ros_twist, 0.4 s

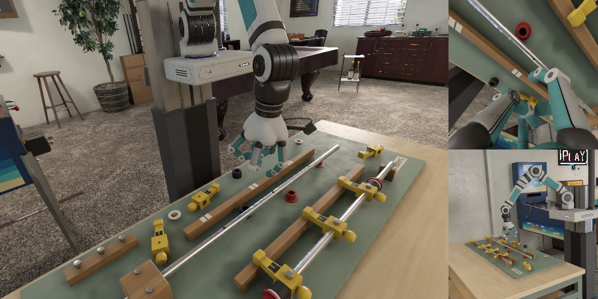R 528 -196 122, -13 0 -99, -21 -98 3, 39, tips 0 28 99, 27 -9 147, 16 22 108, -16 22 108, -27 -9 147. Base. Camera 865 -600 452, -67 58 -47, 67 74 -6

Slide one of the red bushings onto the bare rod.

twist: {linear: {x: 0.036, y: 0.040, z: -0.036}, angular: {x: -0.12, y: 0.02, z: -0.72}}
gripper: {position: 0.039}
thumb: {thumb_x: 0.000, thumb_y: 0.000, thumb_z: 0.000}
index: {index_x: 0.000, index_y: 0.000, index_z: 0.000}
middle: {middle_x: 0.000, middle_y: 0.000, middle_z: 0.000}
ring: {ring_x: 0.000, ring_y: 0.000, ring_z: 0.000}
little: {little_x: 0.000, little_y: 0.000, little_z: 0.000}
cmd_vel: {linear: {x: 0.000, y: 0.000}, angular: {z: 0.000}}
